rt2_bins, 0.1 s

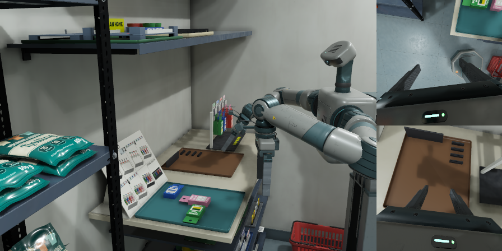R 539 -432 98, 51 -13 -85, -26 -97 -1, 72. L 444 458 268, 0 0 -100, 0 -100 0, 128. Base. Camera 614 1624 788, 7 -96 -26, -100 -6 -2

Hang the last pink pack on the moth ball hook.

0 132 150 127 133 147 128 112 128 128 128 128 128 128 0 128 128 128
